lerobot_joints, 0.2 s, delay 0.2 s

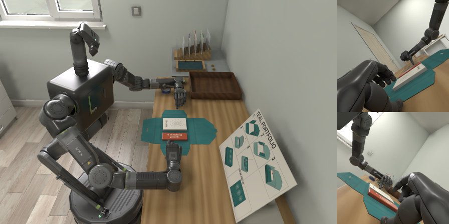R joints 56 16 -50 53 136 -87 -95, 475 19 42, -30 75 -59, -23 55 80, 39, tips 15 10 124, 15 84 125, 6 44 75, -10 40 66, -21 39 60. L joints 0 46 23 79 131 -91 -88, 376 393 32, 29 -70 -65, -25 61 -76, 42, tips 15 -21 124, 21 -77 125, 4 -77 125, -13 -78 121, -27 -80 110. Torso joints 229. Base. Camera 771 -752 907, -30 74 -61, 93 38 1
{"right_j1.pos": 56.4, "right_j2.pos": 15.7, "right_j3.pos": -50.4, "right_j4.pos": 53.2, "right_j5.pos": 135.8, "right_j6.pos": -86.7, "right_j7.pos": -95.0, "right_grip.pos": 40, "right_thumb_x.pos": 15.0, "right_thumb_y.pos": 10.2, "right_thumb_z.pos": 124.2, "right_index_x.pos": 15.2, "right_index_y.pos": 84.2, "right_index_z.pos": 125.3, "right_middle_x.pos": 6.3, "right_middle_y.pos": 43.5, "right_middle_z.pos": 74.5, "right_ring_x.pos": -9.6, "right_ring_y.pos": 40.5, "right_ring_z.pos": 66.4, "right_little_x.pos": -21.2, "right_little_y.pos": 39.1, "right_little_z.pos": 59.7, "left_j1.pos": -0.2, "left_j2.pos": 46.0, "left_j3.pos": 22.5, "left_j4.pos": 79.3, "left_j5.pos": 130.8, "left_j6.pos": -91.1, "left_j7.pos": -87.6, "left_grip.pos": 43, "left_thumb_x.pos": 15.3, "left_thumb_y.pos": -20.5, "left_thumb_z.pos": 123.8, "left_index_x.pos": 20.8, "left_index_y.pos": -77.1, "left_index_z.pos": 125.4, "left_middle_x.pos": 4.2, "left_middle_y.pos": -77.3, "left_middle_z.pos": 125.3, "left_ring_x.pos": -12.7, "left_ring_y.pos": -77.6, "left_ring_z.pos": 121.4, "left_little_x.pos": -27.2, "left_little_y.pos": -79.5, "left_little_z.pos": 109.5, "t1.pos": 229.0, "forward.pos": 0.0, "left.pos": 0.0, "turn_left.pos": 0.0}

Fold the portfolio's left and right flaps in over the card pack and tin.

{"right_j1.pos": 56.3, "right_j2.pos": 15.5, "right_j3.pos": -50.6, "right_j4.pos": 53.4, "right_j5.pos": 135.3, "right_j6.pos": -86.2, "right_j7.pos": -94.8, "right_grip.pos": 43, "right_thumb_x.pos": 15.7, "right_thumb_y.pos": 7.6, "right_thumb_z.pos": 124.2, "right_index_x.pos": 15.3, "right_index_y.pos": 84.9, "right_index_z.pos": 125.2, "right_middle_x.pos": 6.3, "right_middle_y.pos": 43.5, "right_middle_z.pos": 74.6, "right_ring_x.pos": -9.6, "right_ring_y.pos": 40.5, "right_ring_z.pos": 66.5, "right_little_x.pos": -20.6, "right_little_y.pos": 39.0, "right_little_z.pos": 60.1, "left_j1.pos": -0.1, "left_j2.pos": 45.7, "left_j3.pos": 22.1, "left_j4.pos": 79.7, "left_j5.pos": 130.4, "left_j6.pos": -90.6, "left_j7.pos": -87.5, "left_grip.pos": 52, "left_thumb_x.pos": 15.2, "left_thumb_y.pos": -11.4, "left_thumb_z.pos": 124.8, "left_index_x.pos": 20.7, "left_index_y.pos": -77.3, "left_index_z.pos": 125.4, "left_middle_x.pos": 4.2, "left_middle_y.pos": -76.9, "left_middle_z.pos": 124.5, "left_ring_x.pos": -12.7, "left_ring_y.pos": -77.5, "left_ring_z.pos": 121.4, "left_little_x.pos": -27.2, "left_little_y.pos": -79.6, "left_little_z.pos": 109.5, "t1.pos": 228.7, "forward.pos": 0.0, "left.pos": 0.0, "turn_left.pos": 0.0}
